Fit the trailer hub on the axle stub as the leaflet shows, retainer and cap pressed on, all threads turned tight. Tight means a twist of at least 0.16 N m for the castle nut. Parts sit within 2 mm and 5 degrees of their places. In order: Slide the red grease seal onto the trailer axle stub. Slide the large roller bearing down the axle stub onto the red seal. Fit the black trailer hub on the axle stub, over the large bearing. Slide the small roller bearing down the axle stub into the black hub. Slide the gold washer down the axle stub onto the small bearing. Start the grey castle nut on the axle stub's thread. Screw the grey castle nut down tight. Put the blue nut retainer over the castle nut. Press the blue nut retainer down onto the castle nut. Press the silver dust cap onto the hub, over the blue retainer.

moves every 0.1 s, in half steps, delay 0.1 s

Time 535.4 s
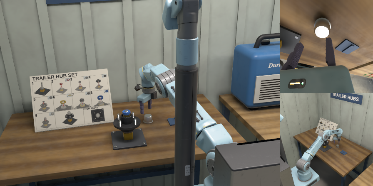C524 R503678613500600500559500581059e523613535

R503508505
hold
hold
R500498500
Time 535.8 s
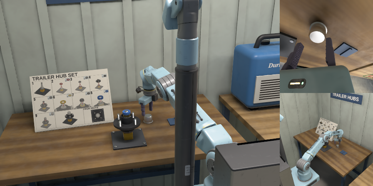C524 R504681615500600500558500581059e524616537

hold
R500500500
R500508500
R502518500
R502528502
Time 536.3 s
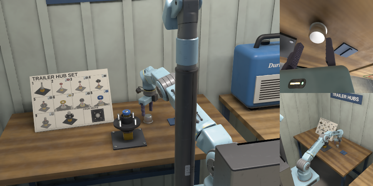C524 R505682615500600501558500581059e524616537

R500534500
R500536500
R500536500
R500530500
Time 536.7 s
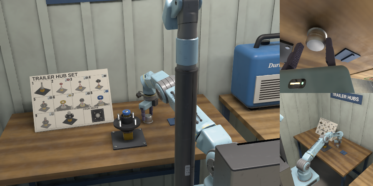C524 R505689615500600500559500581059e524619538

R500520500
R500510500
hold
hold
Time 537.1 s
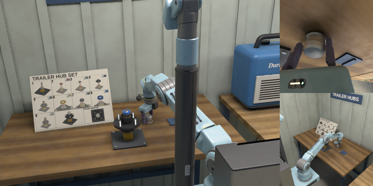C524 R505693615500600500558500581059e524622538

hold
R500500500500500500460
R500500500500500500460
R500500500500500500460
R500500500500500500460
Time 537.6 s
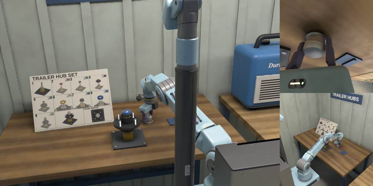C524 R505693615500600500559500581045e524622538

R500500500500500500490
R500500500500500500490
R500494500500500500490
R500482500
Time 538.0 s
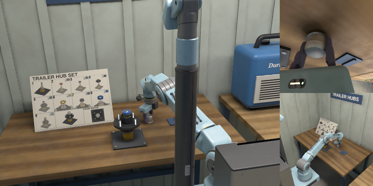C524 R505693615500600500559500581044e524622538

R495460493
R489438482
R478424465
R469422447e486416457
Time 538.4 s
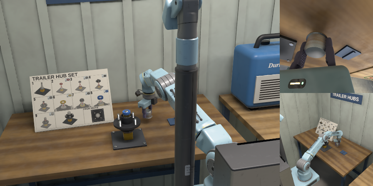C524 R503683612500600501558500581044e523616536

R463424436
R462422434
R459424435
R461424436
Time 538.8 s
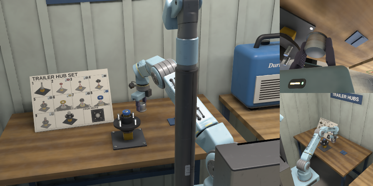C524 R495666599500600501558500581044e519597525

R460428433
R457434427
R455456426
R457484427
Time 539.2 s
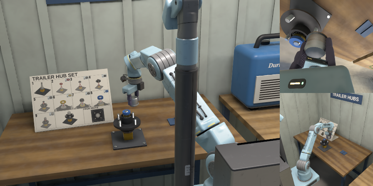C524 R486651583500600501558500581044e516584511

R463504438
R475510459
R488508479
hold
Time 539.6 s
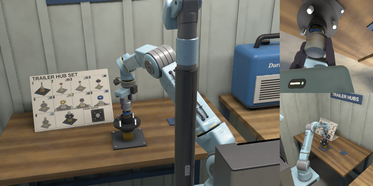C524 R479652572500600500558500581044e513578502

R498500500
hold
hold
R500506500
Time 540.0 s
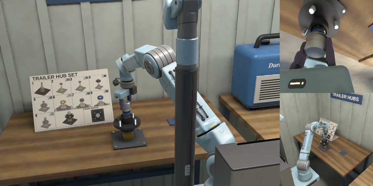C524 R478652571500600500558500581044e513578501

R500512500
R500514502
R500512500
R500508500
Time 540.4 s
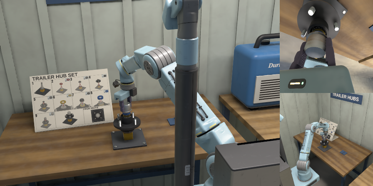C524 R478655572500600500558500581044e512578502

hold
hold
hold
R500508500
R502518500
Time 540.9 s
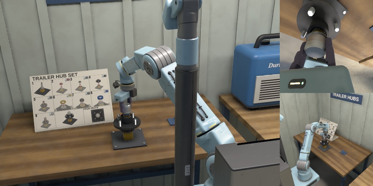C524 R478655572500600500558500581044e512579502

R500526500
R500526500
R500526500
R500526498
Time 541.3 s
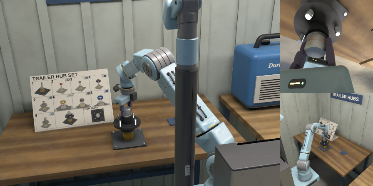C524 R478661572500600500558500581044e511580503

R502526500
R502530500
R502532500
hold
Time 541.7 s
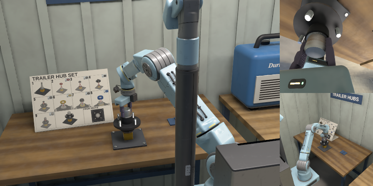C524 R478661572499600500559501581044e511581504

hold
R502514500
R500500500
R500496500
hold
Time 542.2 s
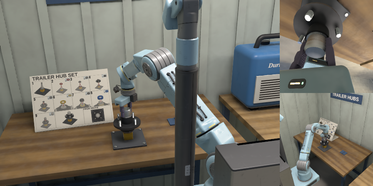C524 R478661572499600500559501581044e511581503

hold
R502496500500500498515
hold
hold
hold
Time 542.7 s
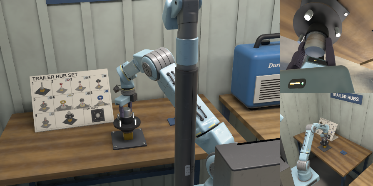C524 R478661572500600500558500581055e511580503

R500496500
R500482500
R502462502
R501440504
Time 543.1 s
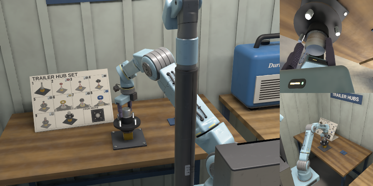C524 R478659572500600500558500581059e511580503

R501424504
R502420502
R502432500
R500454500
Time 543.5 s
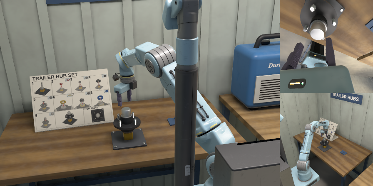C524 R479644572500600500558500581059e514576501

R500474500
hold
hold
hold
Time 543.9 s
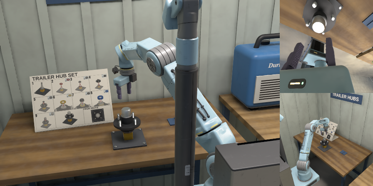C524 R479637572500600500558500581059e515575500

hold
hold
hold
hold
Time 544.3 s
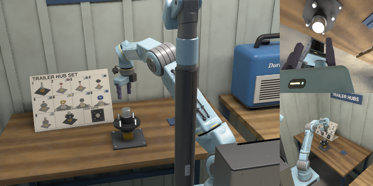C524 R479637572500600500558500581059e515575500

hold
hold
hold
hold
